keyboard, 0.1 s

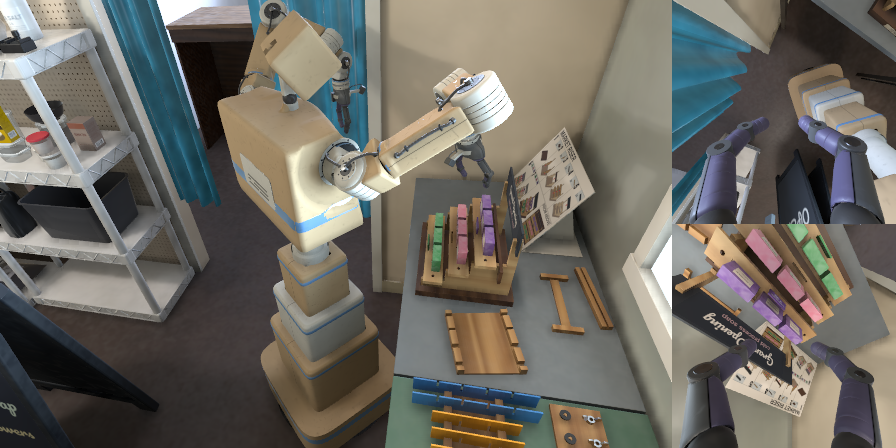R 350 673 988, 29 95 13, -54 5 84, 64, tips 0 -41 146, 0 40 147. L -22 675 1379, 0 100 -1, 31 -1 -95, 34, tips 0 26 146, 0 -25 147. Base. Camera 1813, -5 64 77, 100 8 0

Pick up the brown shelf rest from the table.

R> d4 f2 L> d3 B 14 -16 -0.1
